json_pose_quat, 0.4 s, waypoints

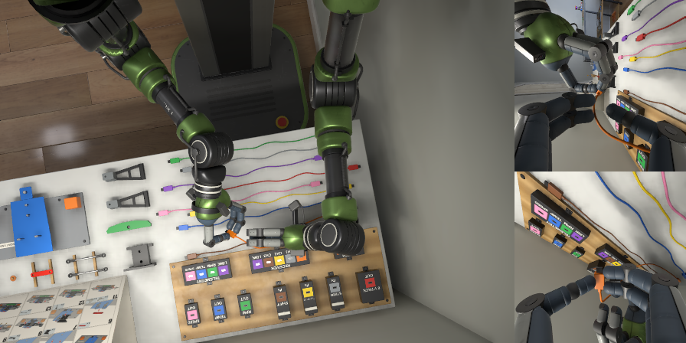R 502 -86 122, 64 24 -73, -64 70 -33, 8, tips 0 -14 129, 12 12 130, -12 11 131. L 516 -48 140, -15 -96 -25, 9 24 -97, 14, tips 0 16 129, 12 -15 130, -12 -15 130. Base. Camera 461 -22 1401, -7 2 -100, 18 98 0
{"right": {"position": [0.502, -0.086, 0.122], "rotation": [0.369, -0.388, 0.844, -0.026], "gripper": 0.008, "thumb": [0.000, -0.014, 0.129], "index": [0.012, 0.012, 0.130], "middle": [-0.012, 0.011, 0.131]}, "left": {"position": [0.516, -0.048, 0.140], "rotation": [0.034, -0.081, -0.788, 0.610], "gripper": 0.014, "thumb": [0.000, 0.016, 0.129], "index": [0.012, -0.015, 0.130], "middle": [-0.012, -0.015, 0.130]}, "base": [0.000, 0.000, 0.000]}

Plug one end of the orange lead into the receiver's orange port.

{"right": {"gripper": 0.000, "thumb": [0.000, -0.011, 0.127], "index": [0.012, 0.010, 0.129], "middle": [-0.012, 0.007, 0.129]}, "left": {"position": [0.507, -0.092, 0.128], "rotation": [0.074, -0.077, -0.801, 0.589], "thumb": [0.000, 0.017, 0.130]}}
